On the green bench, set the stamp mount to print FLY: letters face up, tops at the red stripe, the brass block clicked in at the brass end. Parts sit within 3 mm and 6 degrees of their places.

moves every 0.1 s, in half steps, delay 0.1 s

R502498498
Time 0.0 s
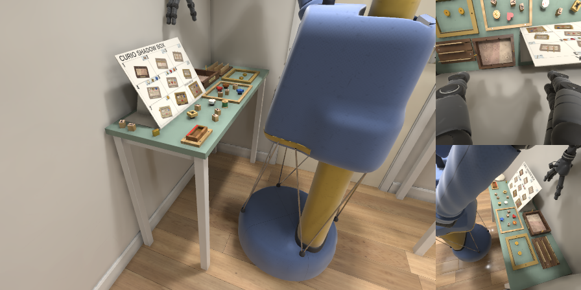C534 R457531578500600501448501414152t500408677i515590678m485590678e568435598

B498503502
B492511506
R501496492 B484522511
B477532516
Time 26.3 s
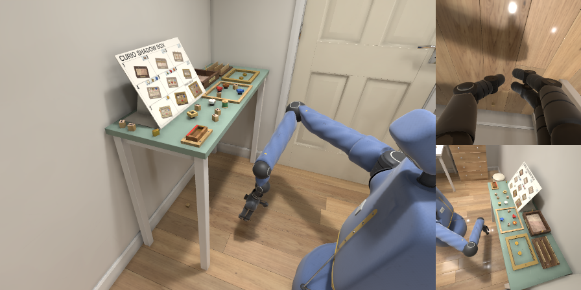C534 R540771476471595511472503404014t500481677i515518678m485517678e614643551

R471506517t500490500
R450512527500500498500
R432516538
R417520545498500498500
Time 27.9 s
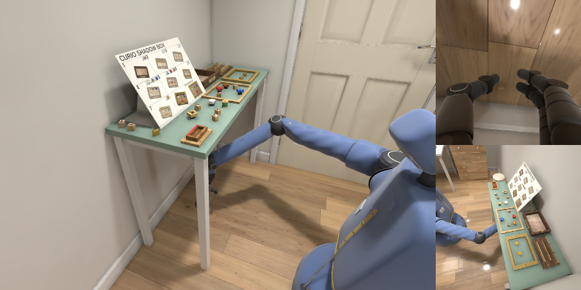C534 R470791516480598507472501404033t500471677i515527678m485527678e582657530

R426516541502500500500
R440512531
R463506521
R483504509
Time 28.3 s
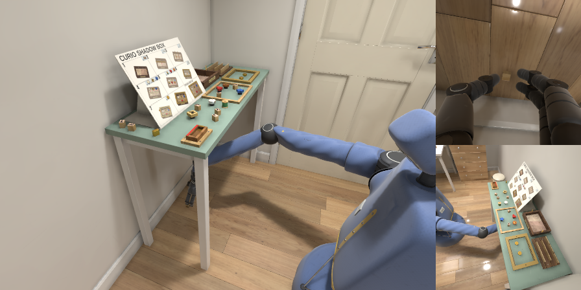C534 R457795523481598507472501404033t500471677i515527678m485527678e572663520

R494500503
R498498500500500500500
hold
hold
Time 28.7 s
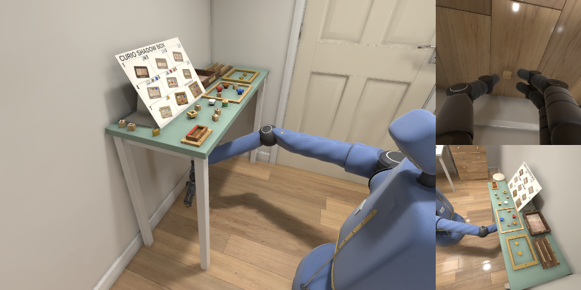C534 R456795523481598507472501404033t500471677i515527678m485527678e571663519

hold
R495504505496514501500
R486514511492530501500
R476524514486544500500e474548458
R473528517484554501500e466556445
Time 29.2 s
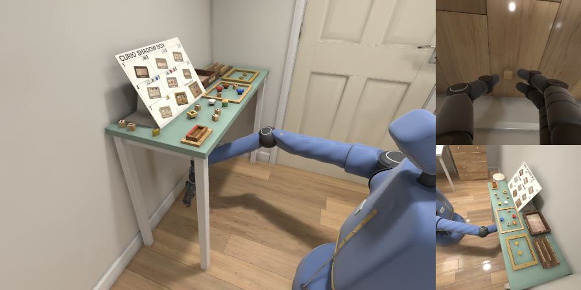C534 R454798525481598505458497409033t500471677i515527678m485527678e569669515

R474526517486548500500e470554442
R482520511490536502500
R491506506496520501500
R498498502
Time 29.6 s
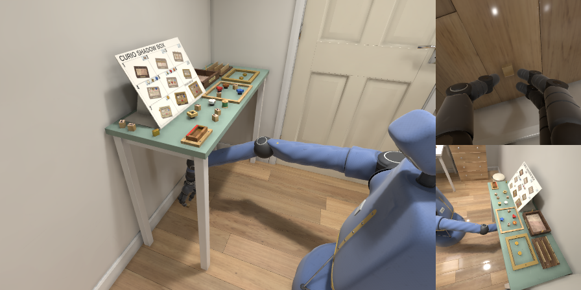C534 R449803528482598501433488427033t500471677i515527678m485527678e564676507

hold
hold
hold
hold
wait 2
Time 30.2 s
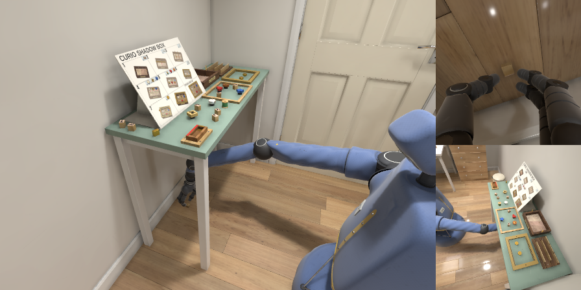C534 R449803528482598502431488429033t500471677i515527678m485527678e564677506

R502494498
hold
R502496500
hold
hold
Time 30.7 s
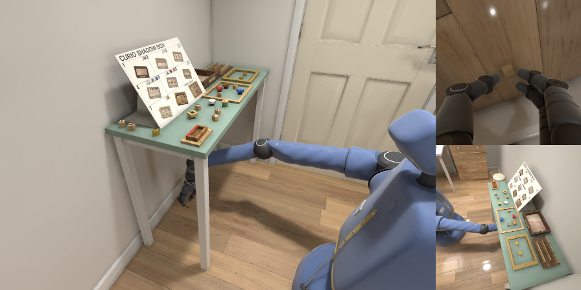C534 R449803528482598502431488429033t500471677i515527678m485527678e564677506

R500498500
R500502498
R502506498
R502510500500502500500t500503500i500498500m500497500
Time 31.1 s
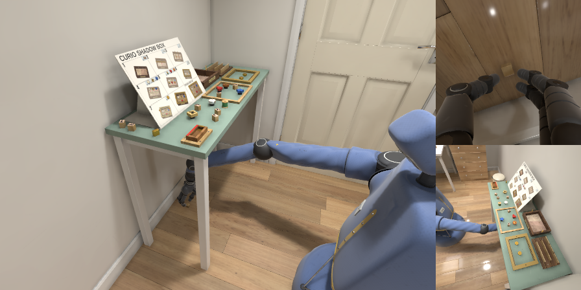C534 R449804528482598502431488429033t500471677i515527678m485527678e564677506

R502512502t500503499i500497499m500497499
R502512500t500503500i500498500m500498500
R502512500t500502499i500497499m500498499
R502510500t500499500i500501500m500501500
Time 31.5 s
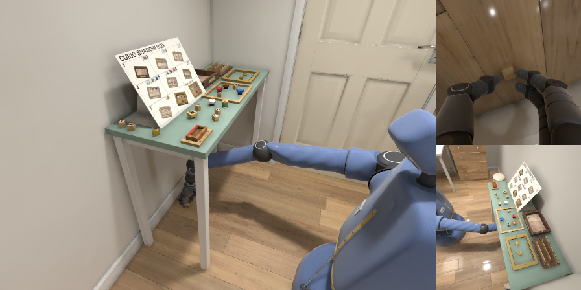C534 R449807528482598501430488429028t500474676i515525678m485525678e563679504

R502508500t500500501i500500501m500499500
R502504498t500500501i500501501m500500501
hold
hold
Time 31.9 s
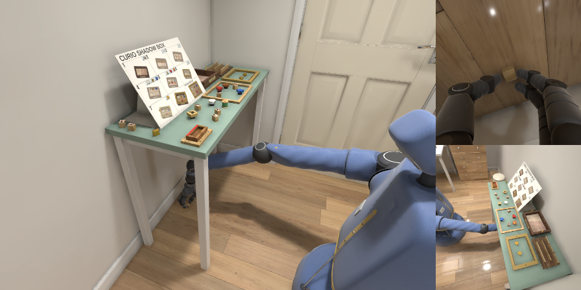C534 R449808528482598502430489429027t500475676i515525679m485525678e563681503

Rt500499501
Rt500498501
hold
R499502496498500502500
hold
Rt500498501
